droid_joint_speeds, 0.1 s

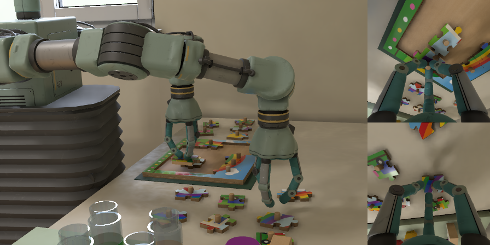R joints 97 29 -120 53 -93 87 -132, 641 -307 48, 0 0 -100, 60 -80 0, 22, tips 0 -19 147, 16 10 147, -17 10 146. L joints 84 9 -90 101 -131 110 115, 427 -38 55, 0 0 -100, 53 85 0, 7, tips 0 10 146, 11 -6 146, -10 -5 146. Torso joints 250. Base. Camera 600 -1228 439, -14 96 -24, 99 13 -5

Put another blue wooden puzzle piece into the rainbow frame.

[-0.02, -0.02, 0.00, -0.08, 0.01, 0.01, -0.06, 0.85, 0.000, 0.000, 0.000, 0.000, 0.000, 0.000, 0.000, 0.000, 0.000, 0.00, 0.00, 0.00, 0.00, 0.00, 0.00, 0.00, 1.00, 0.000, 0.000, 0.000, 0.000, 0.000, 0.000, 0.000, 0.000, 0.000, 0.000, 0.000, 0.000, 0.00]
